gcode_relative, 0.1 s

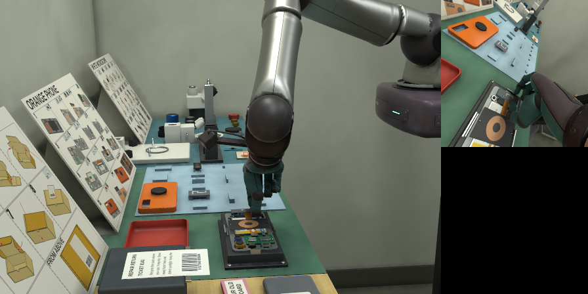R 480 221 29, 0 1 -100, -3 -100 -1, 10, tips 18 29 107, 18 64 108, 6 43 71, -10 40 63, -22 39 56. Base. Camera 589 1148 406, -5 -97 -25, -100 6 -2

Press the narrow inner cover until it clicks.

G91 G1 X-0.6 Y0.4 Z2.3 A0.0 B0.0 C0.0 S10.5
M100 (thumb) -1.0 0.0 0.0
M100 (middle) 0.0 0.0 1.9
M100 (ring) 0.0 -0.1 1.8
M100 (little) 0.0 0.0 1.0
